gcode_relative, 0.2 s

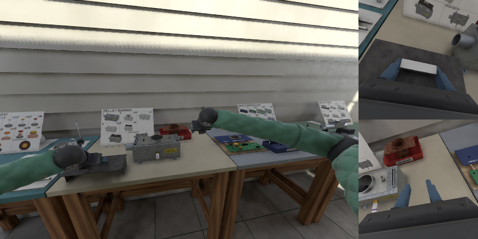R 806 -253 198, 75 -2 -66, -3 -100 0, 40. L 771 315 84, 76 0 -65, -1 -100 0, 80. Base. Camera 154 -17 493, 93 -18 -31, -19 -98 0

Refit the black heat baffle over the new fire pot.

T1 G91 G1 X0.6 Y0.4 Z-0.3
T2 G91 G1 X0.5 Y-3.4 Z22.4 A-0.1 B0.1 C0.0 S70.0
